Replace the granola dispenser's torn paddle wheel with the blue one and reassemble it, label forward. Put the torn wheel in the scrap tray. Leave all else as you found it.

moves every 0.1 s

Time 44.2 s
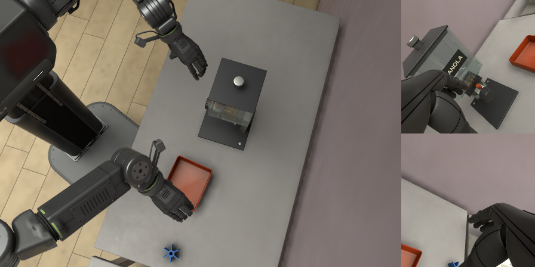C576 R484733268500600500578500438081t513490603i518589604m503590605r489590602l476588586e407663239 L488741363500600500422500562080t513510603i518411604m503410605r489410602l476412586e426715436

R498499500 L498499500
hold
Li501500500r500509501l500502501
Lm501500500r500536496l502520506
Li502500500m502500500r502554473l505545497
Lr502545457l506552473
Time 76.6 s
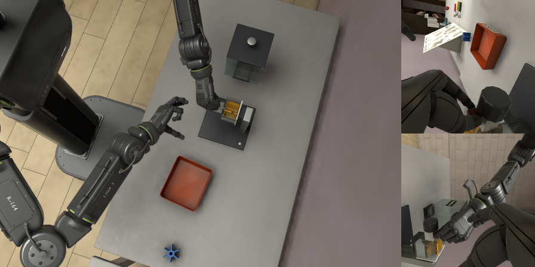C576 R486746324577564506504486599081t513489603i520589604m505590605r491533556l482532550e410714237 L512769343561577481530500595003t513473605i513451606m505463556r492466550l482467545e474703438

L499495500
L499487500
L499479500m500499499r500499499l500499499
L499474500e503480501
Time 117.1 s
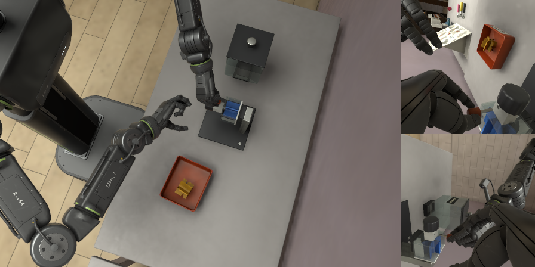C576 R488747326579561504505488599056t512505605i520573605m505574605r491534555l481533549e416707239 L512760343561577481530500595003t513472605i513450606m505462554r492465548l482466544e474698439

Rr500499501
R499497498l501500501
L499500500
L499500500
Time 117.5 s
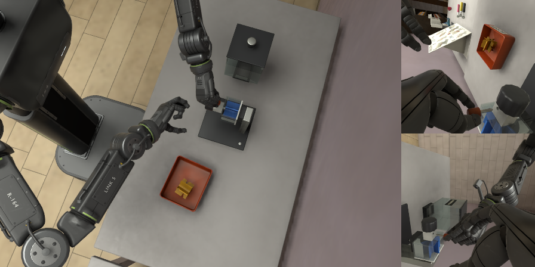C576 R487745325577563505504486599056t512505605i520573605m505574605r491533556l482533550e416703237 L512761343561577481530500595003t513472605i513450606m505462554r492465548l482466544e474698439

L498502500
L498505502499500500500
L498508502498500500500
L498509502
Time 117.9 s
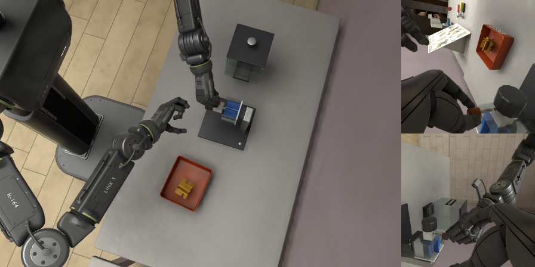C576 R487745325577563505504486599056t512505605i520573605m505574605r491533556l482533550e416703237 L512762343561577480530501595003t513472605i513450606m505462554r492465548l482466544e473699440

L499508501
hold
L499502500
hold
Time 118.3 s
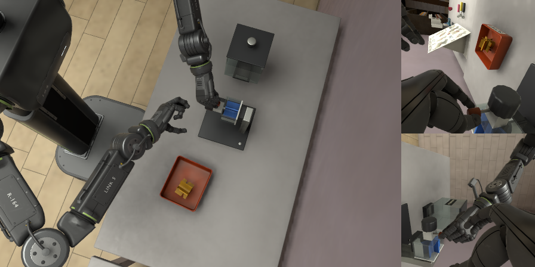C576 R487745325577563505504486599056t512505605i520573605m505574605r491533556l482533550e416703237 L512764344561576480530502595003t513472605i513450606m505462554r492465548l482466544e473701440

hold
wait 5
L498504500
L498508500
L498512500
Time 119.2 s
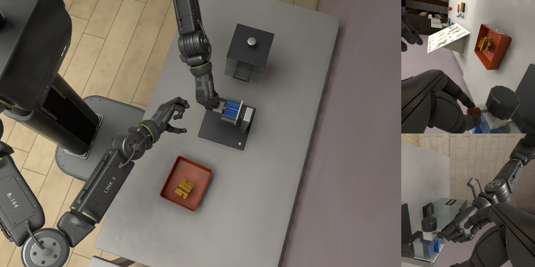C576 R487745325577563505504486599056t512505605i520573605m505574605r491533556l482533550e416703237 L511766344561576480530502595003t513472605i513450606m505462554r492465548l482466544e473702439

L498512500
L499509500
Li502510497
hold
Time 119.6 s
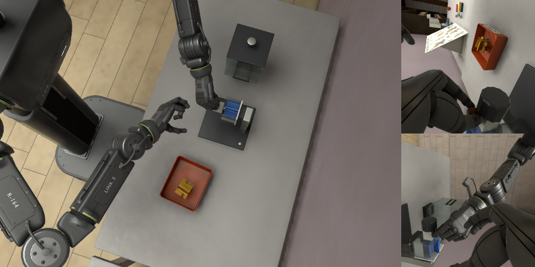C576 R487745325577563505504486599056t512505605i520573605m505574605r491533556l482533550e416703237 L512769344561576480530502595003t513472605i513450606m505462554r492465548l482466544e473704439

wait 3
Lt501493498i501507498
Lt500497499i500503499
Lt500501500i500499500
Lt500501500i500499500
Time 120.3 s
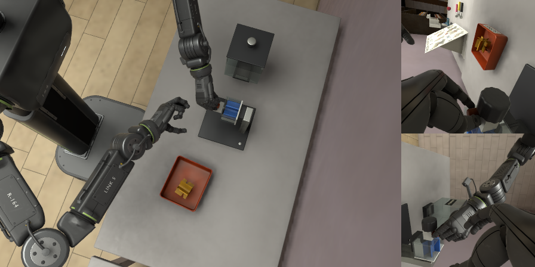C576 R487745325577563505504486599056t512505605i520573605m505574605r491533556l482533550e416703237 L512769344561576480530502595005t513474605i513449606m505462554r492465548l482466544e473704439

Lt500502500i500498500
Lt500502500i500498500
Lt500505500i499494500m500500501r500500501l500500501
Lt500508500i499491499m500500502r500501504l500501503
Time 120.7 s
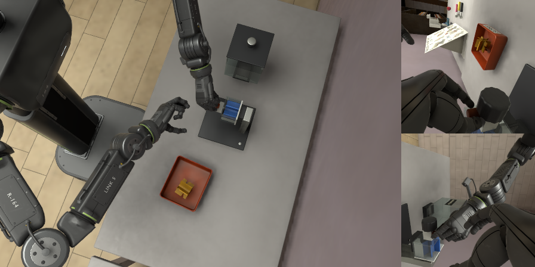C576 R487745325577563505504486599056t512505605i520573605m505574605r491533556l482533550e416703237 L512769344561576480530502595010t512477605i513446606m505462554r492465549l482466544e473704439

Lt500506500m500502504r500501503
Lt500503500i500496499m500501503l500500503
Lm500500505r500500502l500500502
Lm500500505
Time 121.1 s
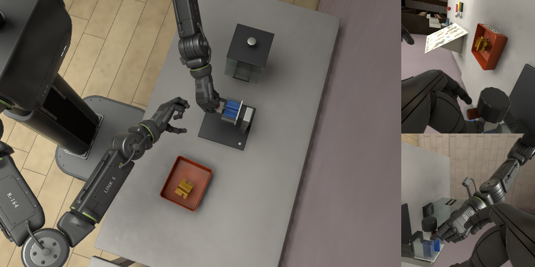C576 R487745325577563505504486599056t512505605i520573605m505574605r491533556l482533550e416703237 L512769344561576480530502595017t512482605i513440605m505463559r492466552l482466548e473704439

L498498501l500500501
L498490501m500500502r500500502l500500501
L497480502499499500500
L498471507499496502500r500501502l501501502
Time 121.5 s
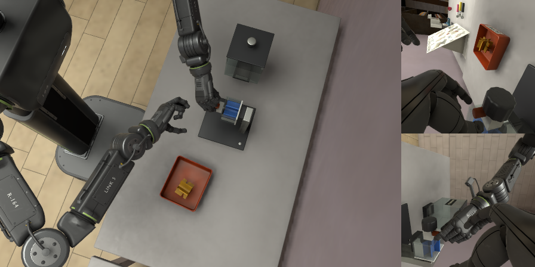C576 R487745325577563505504486599056t512505605i520573605m505574605r491533556l482533550e416703237 L511765344561576480529502596017t512482605i513440605m505463562r492466554l482467549e473703440

L499467513498492505500
L502468519498488508500
L503471524498485510500
L505474527498484511500
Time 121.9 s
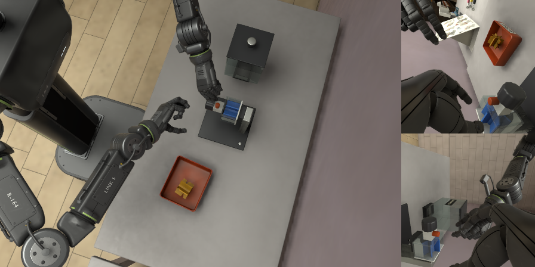C576 R487745325577563505504486599056t512505605i520573605m505574605r491533556l482533550e416703237 L512756350557581486516506599017t512482605i513440605m505463562r492467555l482467550e470698445

L505476527498484511500
L504483520498488508500
L501490511
hold
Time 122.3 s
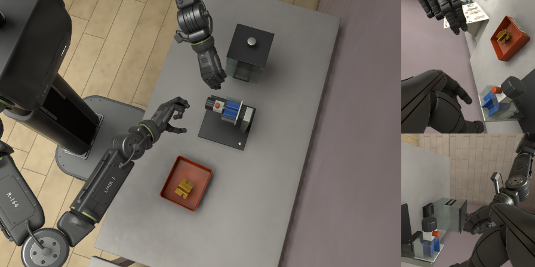C576 R487745325577563505504486599056t512505605i520573605m505574605r491533556l482533550e416703237 L513751357551585491503509600017t512482605i513440605m505463562r492467555l482467550e467694450

hold
L499499500500499500500
hold
hold
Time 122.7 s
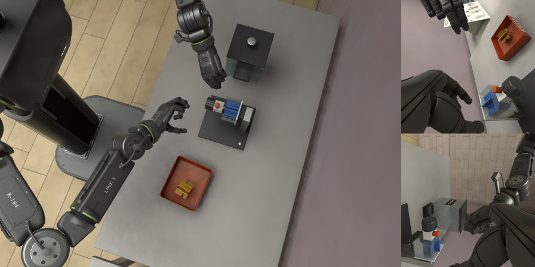C576 R487745325577563505504486599056t512505605i520573605m505574605r491533556l482533550e416703237 L513750357551586491502509600017t512482605i513440605m505463562r492467555l482467550e466694451

hold
Li500499501
Lt500506501i500492502m499500509
Lt500516501i501483501m499494525
Lt500524500i503477499m498466540
Lt500523497i506480497m500453533
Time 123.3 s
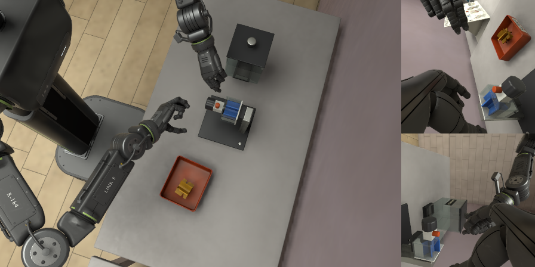C576 R487745325577563505504486599056t512505605i520573605m505574605r491533556l482533550e416703237 L513750357551586491502509600042t512495606i514423607m504457588r492467555l482467550e466694451

Li505488497m501456518
Li504495499m501474503
Lm501488500
Lt500502500
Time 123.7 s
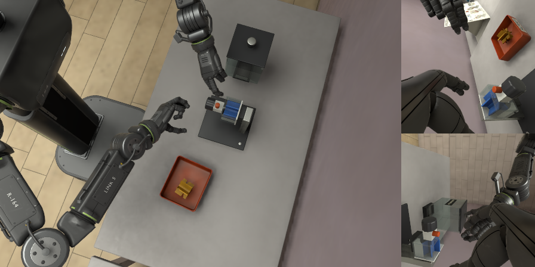C576 R487745325577563505504486599056t512505605i520573605m505574605r491533556l482533550e416703237 L513750357551586491502509600080t512509603i520412605m505412606r492467555l482467550e466694451

hold
hold
Rt500497500i498504500m500493498
Rt500492500i496509500m499477488
Rt500487499i494513499m500465469
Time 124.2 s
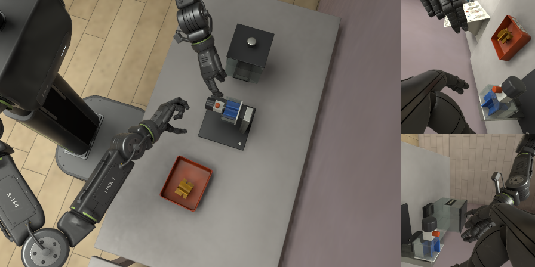C576 R487745325577563505504486599057t512502605i518578606m505565602r491533556l482533550e416703237 L513750357551586491502509600080t512511603i520411604m505410606r492467555l482467550e466694451

Rt500488498i494511498m500472463
Rm501486473
hold
Ri500501500m500499495
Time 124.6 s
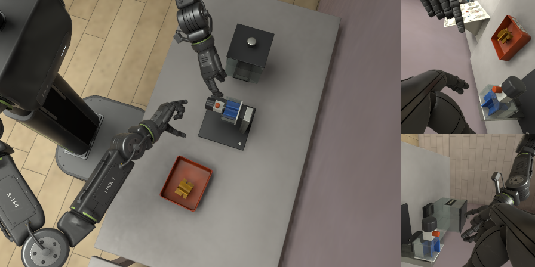C576 R487745325577563505504486599059t512491603i513588604m505537566r491533556l482533550e416703237 L513750357551586491502509600080t512511603i520411604m505410606r492467555l482467550e466694451

Rm500500496
hold
hold
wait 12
L503499505500497502500t500490501i500508501m500505499
